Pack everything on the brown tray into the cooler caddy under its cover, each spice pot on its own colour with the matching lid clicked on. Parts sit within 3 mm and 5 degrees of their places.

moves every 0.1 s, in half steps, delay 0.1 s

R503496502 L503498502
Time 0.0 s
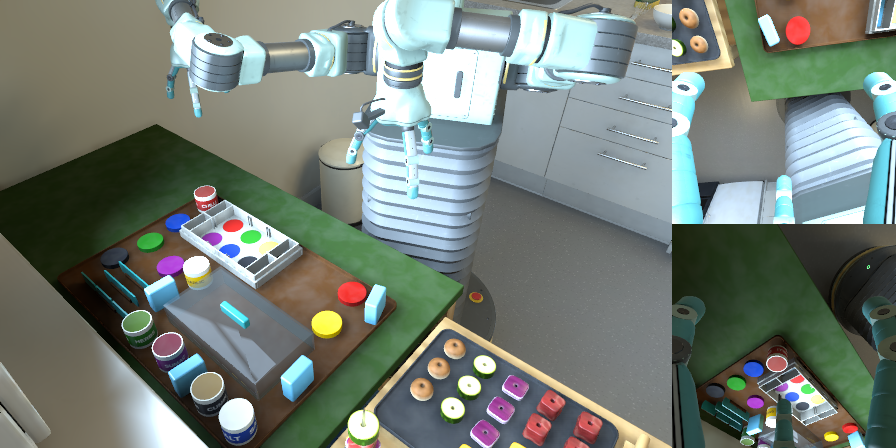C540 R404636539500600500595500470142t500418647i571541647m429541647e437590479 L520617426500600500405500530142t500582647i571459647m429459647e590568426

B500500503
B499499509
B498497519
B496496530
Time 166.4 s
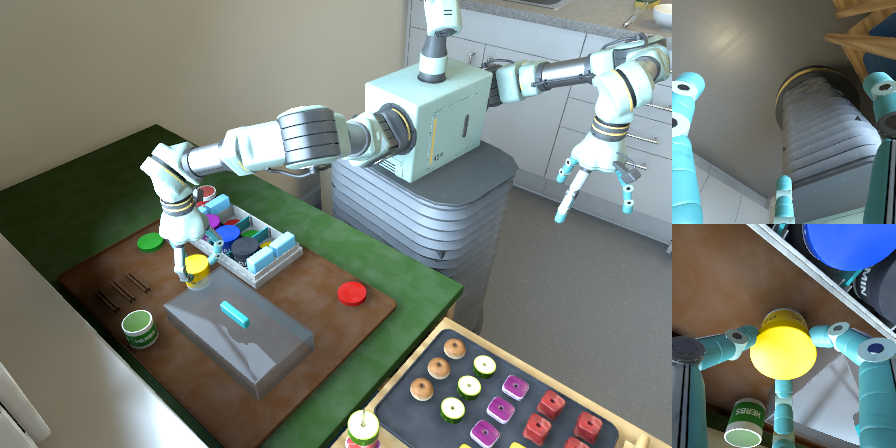C540 R418680431499600500581501442051t500467645i528517645m470517645e483598418 L618653447500600500424500435142t500582647i571459647m429459647e655604505

R499534502i457475469m545475469
R499530502
R499514502
R499498502
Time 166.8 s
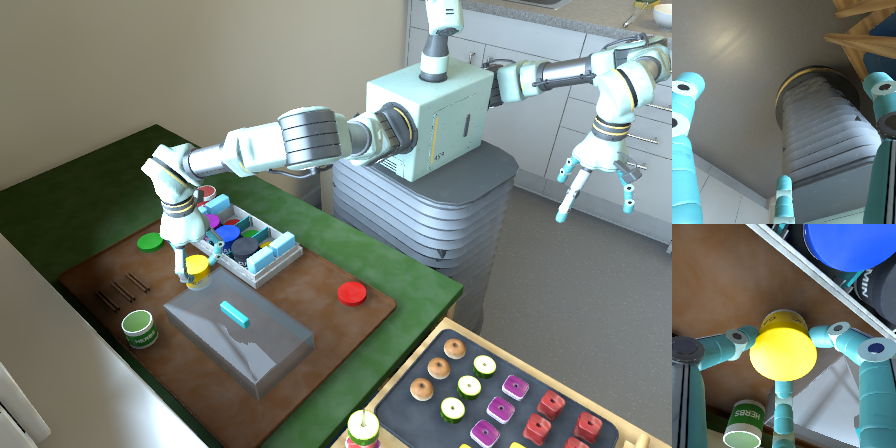C540 R418681431499600500581501442051t500467645i528516644m470517645e482599417 L618653447500600500424500435142t500582647i571459647m429459647e655604505

R499480502
R499466502501500498500
R500464503
hold
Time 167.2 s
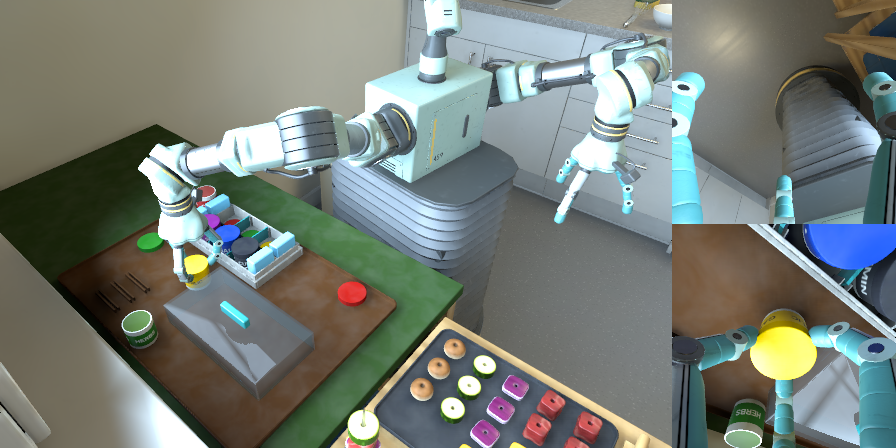C540 R418679431500600501581500442051t500467645i528517645m470518645e482598418 L617653447500600500424500436142t500582647i571459647m429459647e655604505

hold
hold
hold
hold
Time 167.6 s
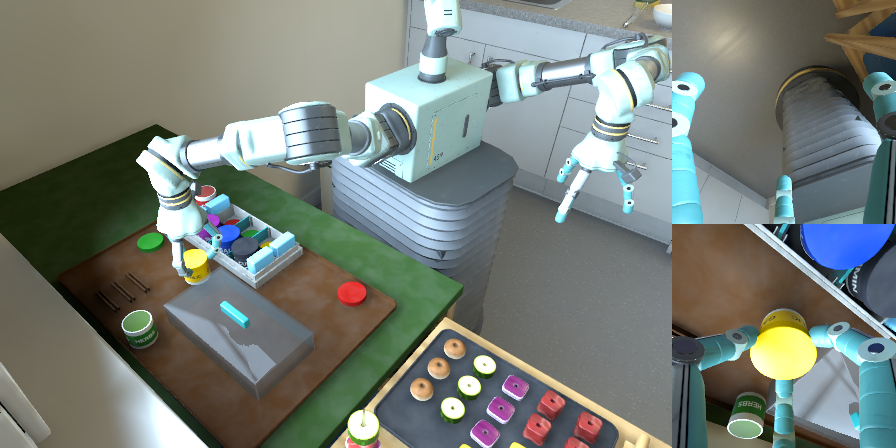C540 R418676431500600501581501442051t500467645i528517645m470518645e483596419 L618653447500600500424500435142t500582647i571459647m429459647e655604506

R500452503t500534483i459476471m542475471
R505414506t500529488i464479479m537478479
R531402523t500523491i471483485m530482485e541442525
R561422545t500517494i477486490m524486490
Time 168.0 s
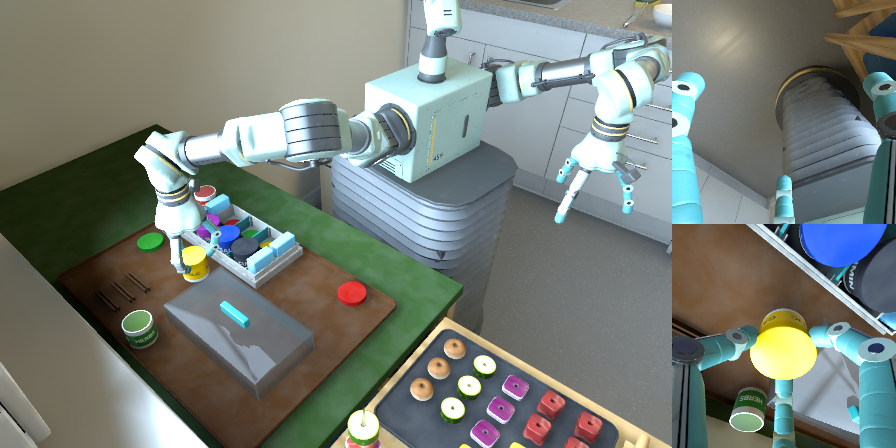C540 R418672431500600501581501442051t500467645i528517645m470517645e484594420 L618653447500600500424500435142t500582647i571459647m429459647e655604505

R587454564t500515496i480488492m521488492
R601476575t500513497i483490494m519489494
R607490577t500513497i484491495m516491495
R609494578t500512497i485492495m515492495
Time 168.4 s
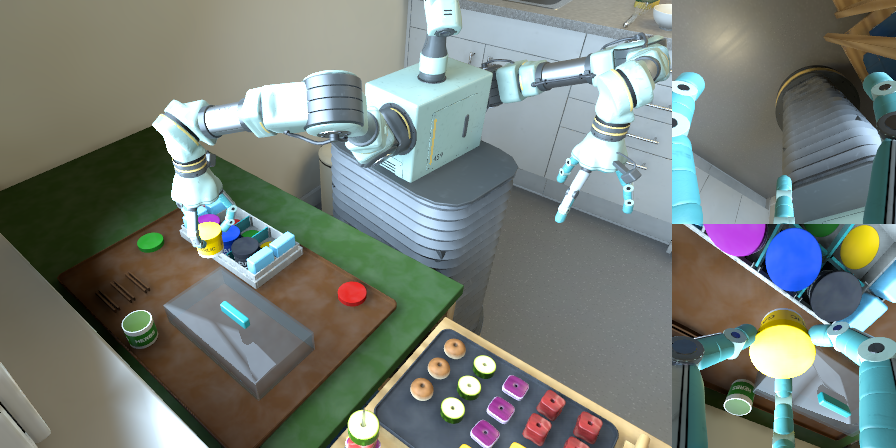C540 R429662439500600501581501442053t500465646i529516645m470517646e494585423 L618653447500600500424500435142t500582647i571459647m429459647e655604505

R607498577i486492495m514492495
R603500573t500511497i487492495
R587506561i487493496m513493496
R567510547t500510497
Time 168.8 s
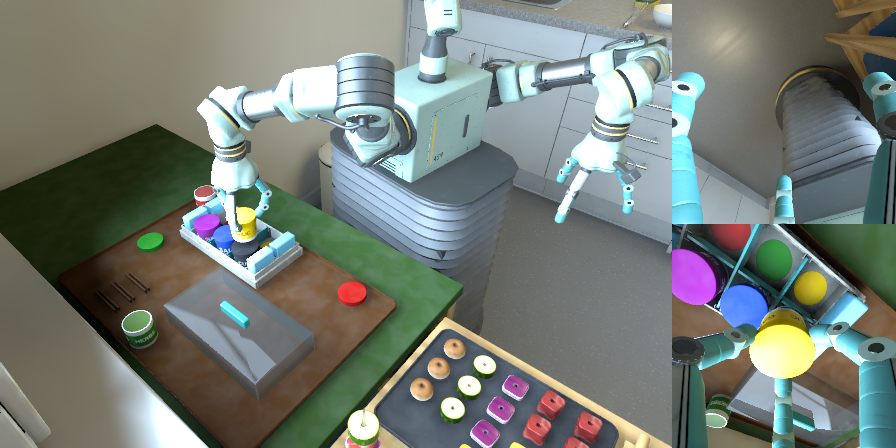C540 R445662450499600501581501442053t500465646i529517646m470517646e506580425 L618653447500600500424500435142t500582647i571459647m429459647e655604505

R540508530i488493496
Rm512493496
R508500509
hold
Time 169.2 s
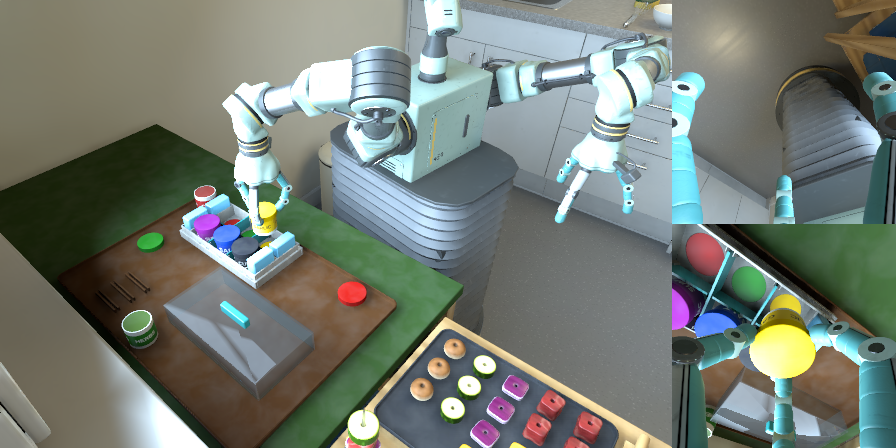C540 R453663456500600501581501442054t500465646i530517646m470517646e511579426 L618653447500600500424500435142t500582647i571459647m429459647e655604505

hold
hold
R500506503501500498500
R503516502502500497500
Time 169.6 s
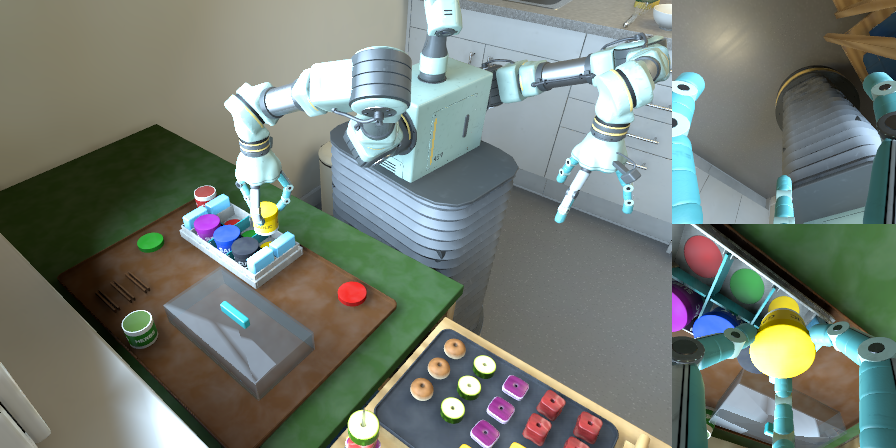C540 R454664456500600501581501442054t500465646i530517646m470517646e511579426 L618653447500600500424500435142t500582647i571459647m429459647e655604505

R503534502e485514487
R502548504
R500558503
R500560503
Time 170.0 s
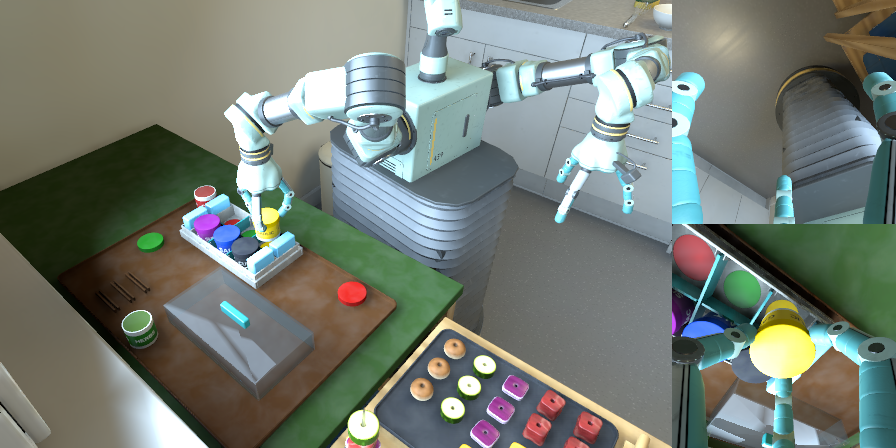C540 R454669456501600502581500442054t500465646i530517646m470517646e509581425 L618653447500600500424500435142t500582647i571459647m429459647e655604505

R500550503
R500538503
R499522504
hold
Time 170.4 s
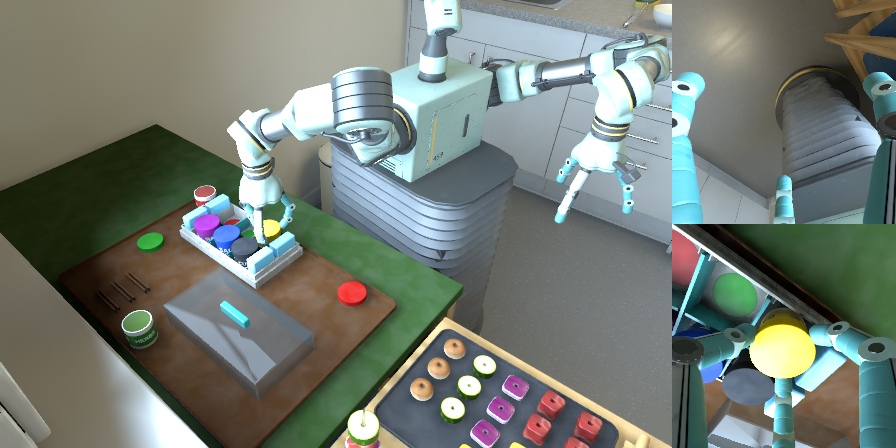C540 R454677456501600502581500442054t500465646i530517646m470517646e504585422 L618653447500600500424500435142t500582647i571459647m429459647e655604505

hold
hold
hold
R502500501499500502500
R502502501
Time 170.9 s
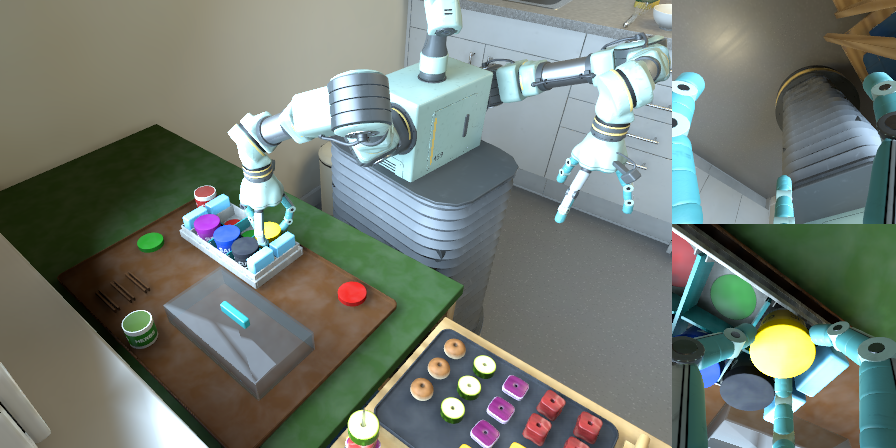C540 R454678457501600502581500442054t500465646i530517646m470517646e503585421 L618653447500600500424500435142t500582647i571459647m429459647e655604505

R502502501
Rt500507498i491494497m508495498
R499500502t500502499i497498499m503498499
Rt500499500i501500500m499500500
R499498502t500498500i502501500m498501500
Rt500499500i500501500m499501500
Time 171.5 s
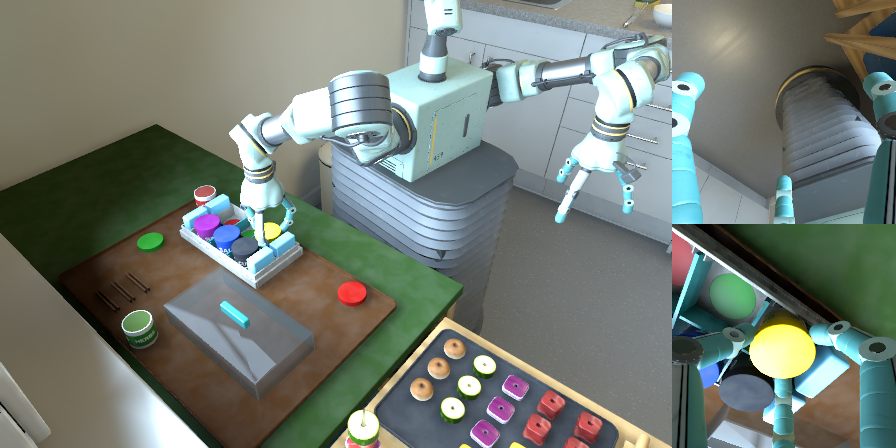C540 R454679456501600502581501442056t500463646i531517646m469517646e503586421 L618653447500600500424500435142t500582647i571459647m429459647e655604505

R498494503t500498500i501501500m498501500
R499490504t500498500i502501500m498502500
R499490504i502501500m497502500
Rm499501500
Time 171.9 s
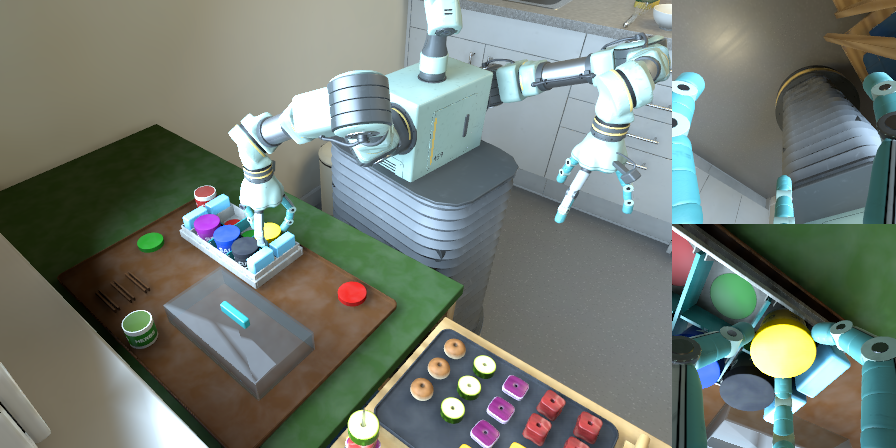C540 R454679456501600502581500442060t500461646i532518646m467518646e503586421 L618653447500600500424500435142t500582647i571459647m429459647e655604505

Ri502501500m499501500
Ri502501500
Rt500499501m499501501
Ri501501501
R500494503
R500480503
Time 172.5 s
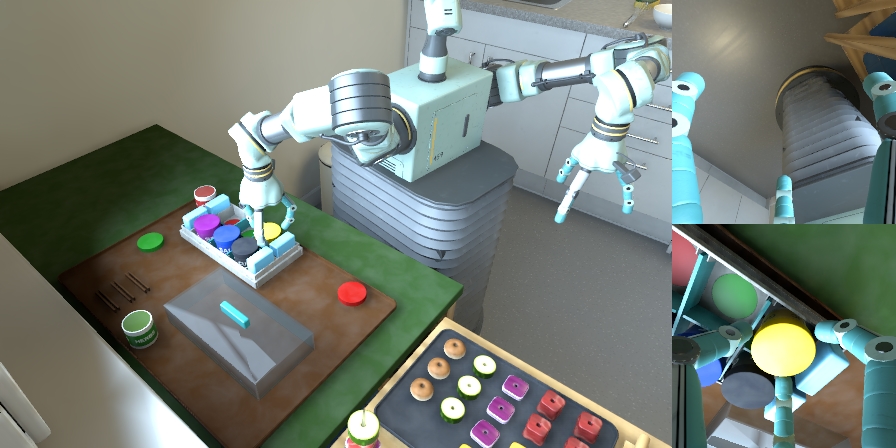C540 R454678457501600502581501442065t500460647i535520646m465520647e503585421 L618653447500600500424500435142t500582647i571459647m429459647e655604505

R506464499500502500500
R530458480500508500500
R559462457500516500500
R587472432499526502500
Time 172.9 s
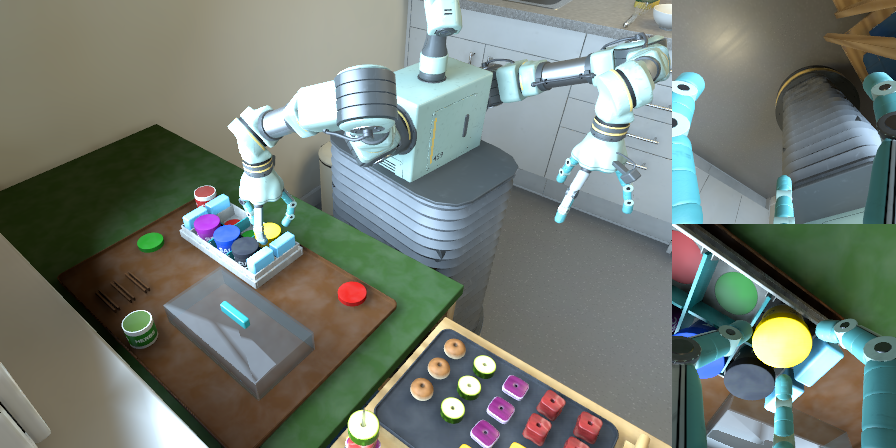C540 R455674456501600502581500441066t500459647i535520647m465520647e507584422 L618653447500600500424500435142t500582647i571459647m429459647e655604505

R607484419499532502500
R613492414498538499500e672564490
R616498414498540499500e672572503
R617500412498542499500
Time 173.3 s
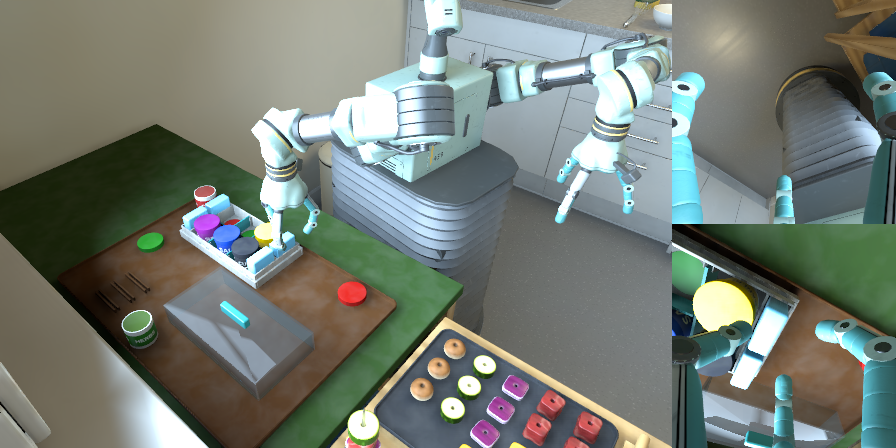C540 R469671444500600502571501430066t500459647i535520647m465520647e530590419 L618653447500600500424500435142t500582647i571459647m429459647e655604505

R617500412498542499500
R617500412498542499500
R612502416497540500500t500499500i501501500m499501500
R594506430497536500500
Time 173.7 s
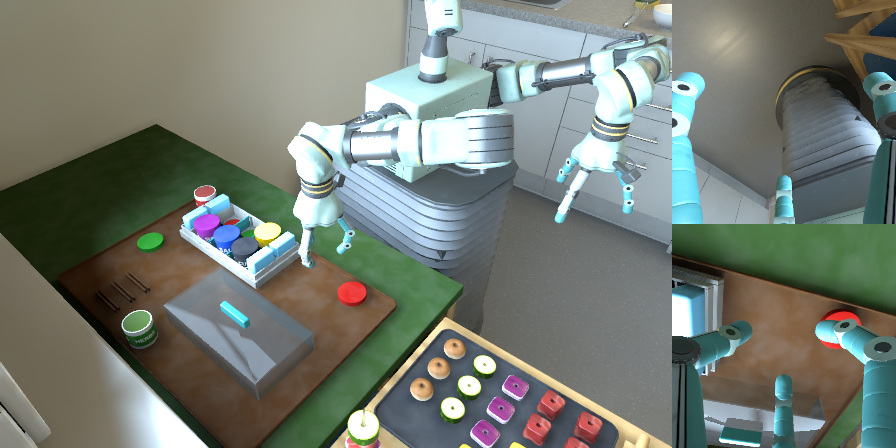C540 R487671431500600501554501416066t500459647i535520647m465520647e555603422 L618653447500600500424500436142t500582647i571459647m429459647e655604505

R572512446498530499500
R545510469498520499500t500499500
hold
R509502494
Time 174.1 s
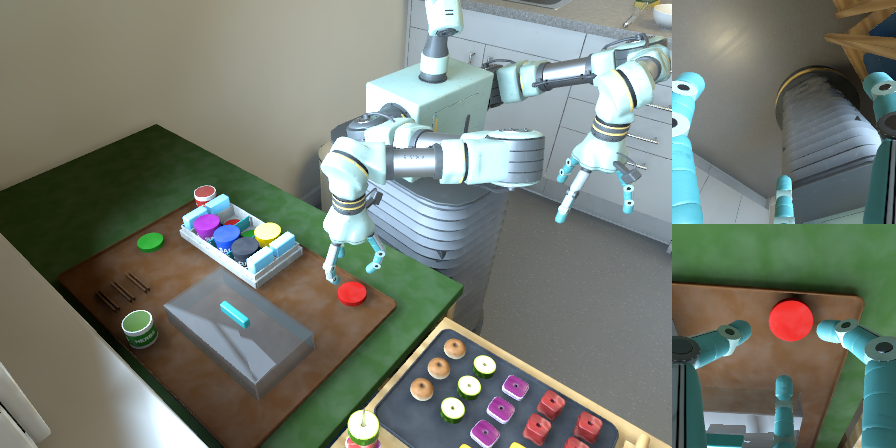C540 R499673421499600501538501408067t500459647i536521647m464521647e569614427 L618653447500600500424500435142t500582647i571459647m429459647e655604505

R503498500498502499500
hold
hold
R499522502
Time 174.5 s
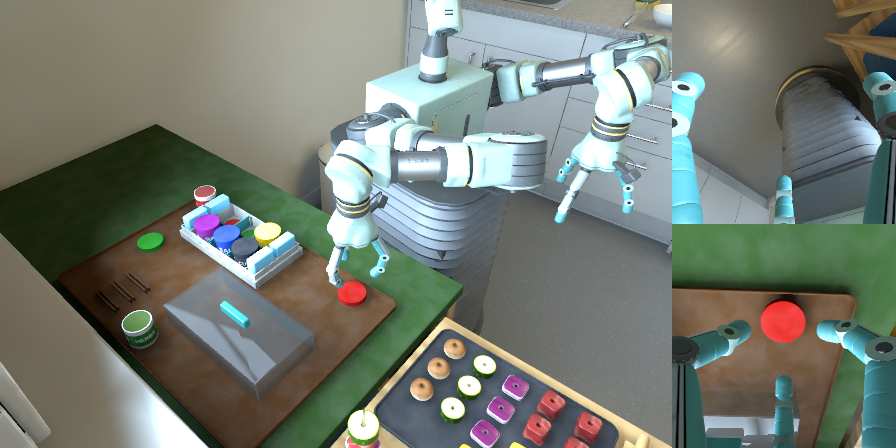C540 R501673420500600500536500407068t500458647i536521647m464521647e570615427 L618653447500600500424500436142t500582647i571459647m429459647e655604505

R496546502e501540486
R496572502
R496582502
R498574503
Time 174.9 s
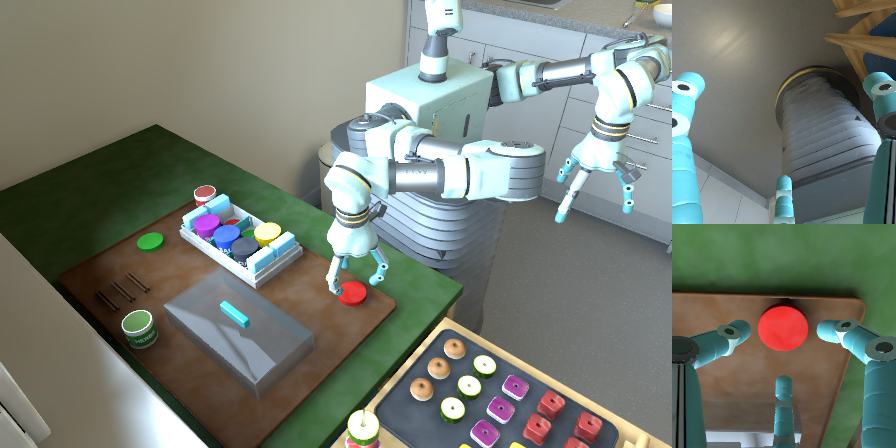C540 R500680420500600500536500407068t500458647i536521647m464521647e570619425 L618653447500600500424500435142t500582647i571459647m429459647e655604505

R499556504
R499534504
hold
hold
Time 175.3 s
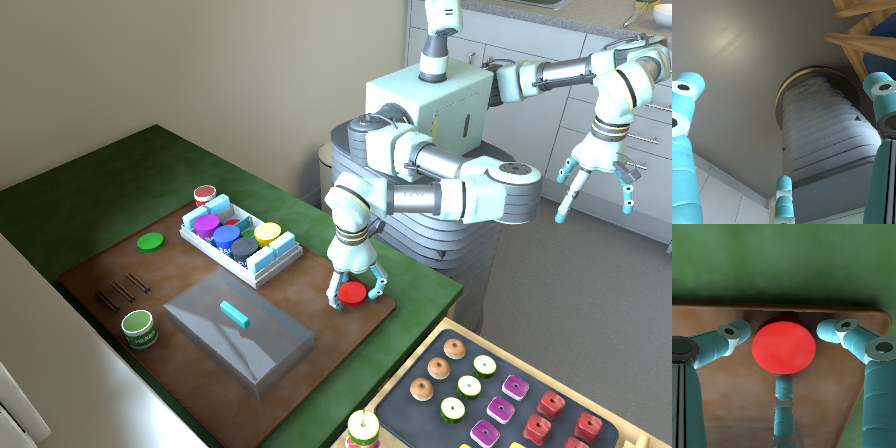C540 R500689420500600500536500407068t500458647i536521647m464521647e570629423 L618653447500600500424500435142t500582647i571459647m429459647e655604505

hold
hold
Rt500505500i496498500m504498500
Rt500508500i494496500m507496500
Rt500511498i486492497m514492497
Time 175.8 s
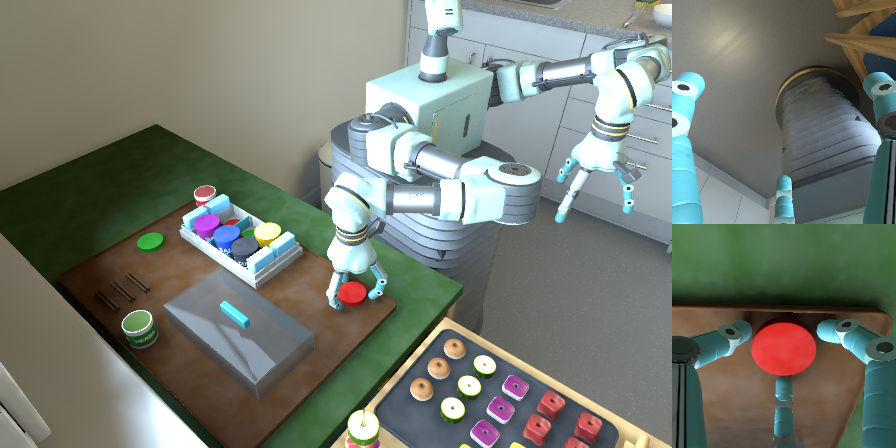C540 R500689420500600500536500407066t500460647i536521647m464521647e569629422 L618653447500600500424500435142t500582647i571459647m429459647e655604505

Rt500525491i468481486m531482486
Rt500537481i456474470m544474470
Rt500539479i454473466m546474467
Rm544475469
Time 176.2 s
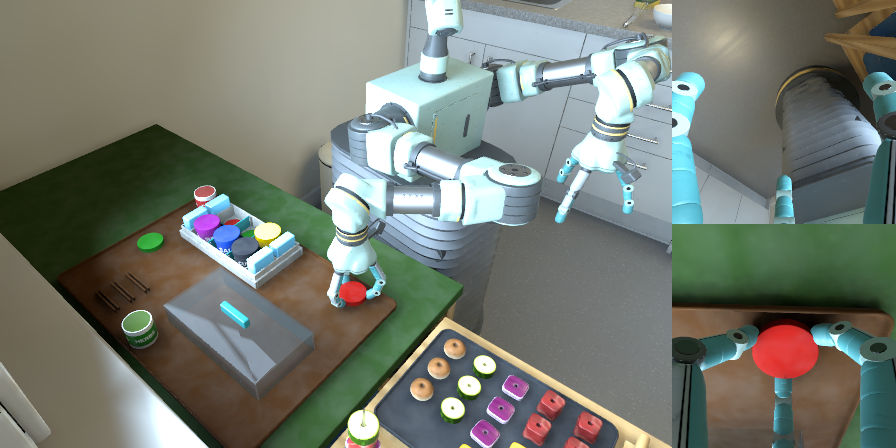C540 R500690420500600500536500407051t500468645i530517645m471516645e569629422 L618653447500600500424500435142t500582647i571459647m429459647e655604505

Rt500537480i454474467m544476469
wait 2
R500476500
R500452500
R500418500
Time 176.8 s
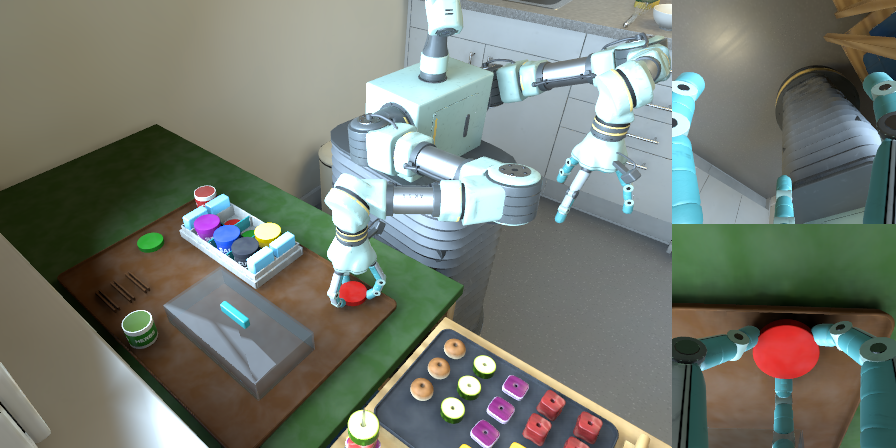C540 R500689420500600500536500407051t500468645i530518645m471516645e569629422 L618653447500600500424500435142t500582647i571459647m429459647e655604505

R495398506
R469404529500496500500
R437426558500494500500e440402493
R410456582500492503500e413416473
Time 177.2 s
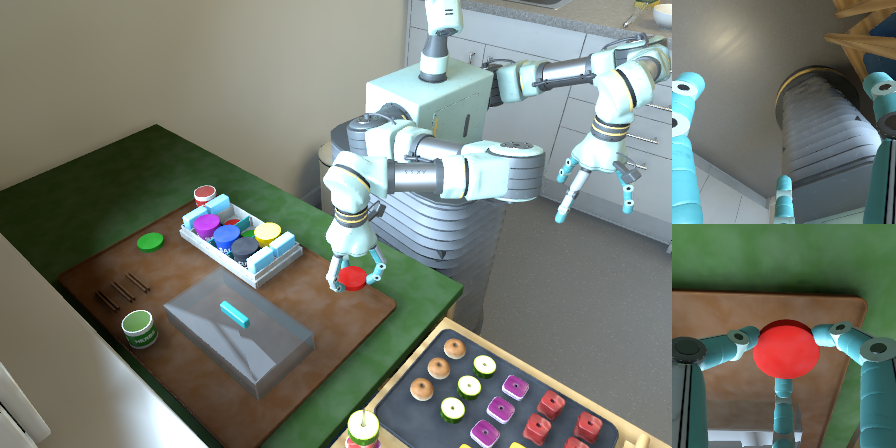C540 R499677420500600500537500407051t500468645i530518645m471516645e569617425 L618653447500600500424500435142t500582647i571459647m429459647e655604505

R396478595502490504500e396430463
R392492599504488508500e384444462
R391496601506486509500e374452462
R390498603504486511500e366456466
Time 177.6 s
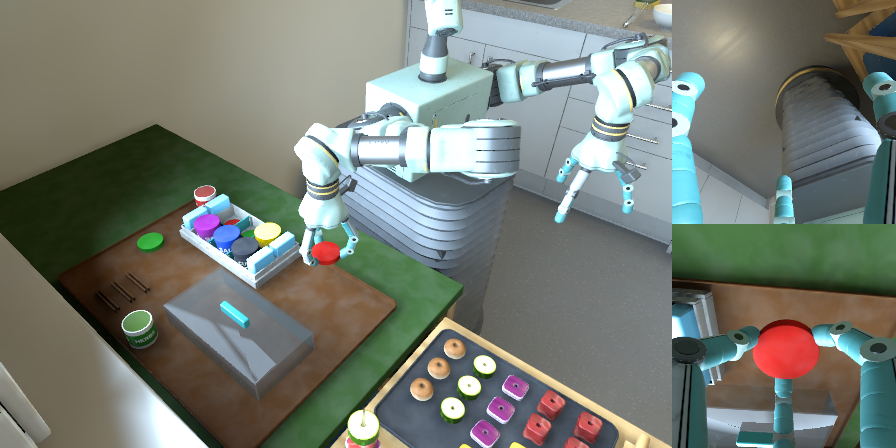C540 R485671433499600500541501409051t500468645i530518645m471516645e553604420 L618653447500600500424500436142t500582647i571459647m429459647e655604505

R390498603504484511500t500536481i455472467m545477469e357458474
R388498604504484511500e352458485
R388498604504482511500e348458497
R388498604504484511500e345460508
